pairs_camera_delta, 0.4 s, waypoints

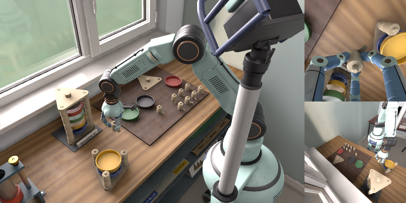R -170 107 1181, -3 74 67, -53 56 -64, 23, tips 0 -20 146, 17 10 146, -17 10 146. Base. Camera 1041, 2 -75 -66

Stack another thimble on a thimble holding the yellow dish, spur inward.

position x=-76 y=+51 z=-79 rotation rx=-0.1 ry=-8.3 rz=-7.0 grip=-15 thumb thumb_x=+0 thumb_y=+21 thumb_z=-11 index index_x=-27 index_y=-16 index_z=-19 middle middle_x=+27 middle_y=-15 middle_z=-18 | base forward=+0 left=+0 turn_left=+0.0
